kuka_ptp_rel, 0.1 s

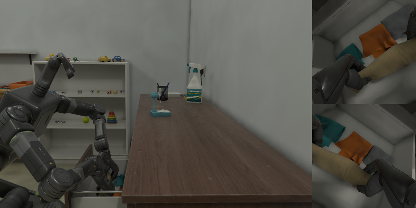R joints 76 28 -86 106 32 -73 85, 477 -22 380, -32 15 -93, 95 3 -32, 23, tips 16 20 124, 21 61 126, 4 56 126, -13 52 122, -28 53 110. L joints 94 47 -109 114 35 -60 92, 475 163 378, -31 -9 -95, -95 -4 31, 6, tips 15 -31 124, 22 -55 127, 4 -49 125, -13 -47 122, -28 -49 109. Torso joints 16. Base. Camera 706 -1235 1108, 3 98 -18, 100 -3 1

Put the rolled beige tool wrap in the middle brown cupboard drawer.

R: PTP_REL {A1 -0.24, A2 0.05, A3 -0.09, A4 0.13, A5 -0.30, A6 0.02, A7 0.15}
R: GRIP(8.6)
L: PTP_REL {A1 -0.34, A2 0.02, A3 -0.05, A4 0.08, A5 -0.45, A6 -0.01, A7 0.25}
L: GRIP(0.3)
